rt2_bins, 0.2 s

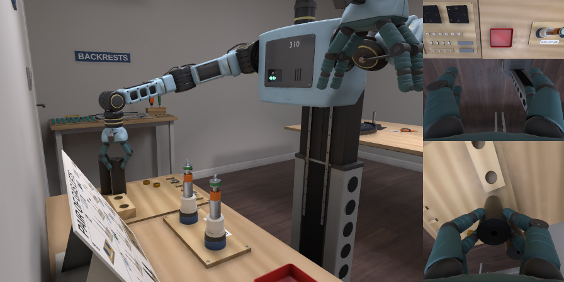R 558 -355 129, 0 0 -100, 94 -33 0, 26, tips 19 -20 130, 19 22 131, -19 24 131, -19 -23 131. L 321 370 412, 0 0 -100, 0 -100 0, 112, tips 19 66 131, 19 -66 131, -19 -66 131, -19 66 131. Base. Camera 758 632 416, -50 -84 -21, -86 51 0

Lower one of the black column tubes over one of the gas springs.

0 124 139 148 128 128 128 229 128 128 128 128 128 128 128 128 128 128 128 128 128 128 128 128 128 128 0 128 128 128 128 128 128 128 128 128 128 128 128 128 128 128
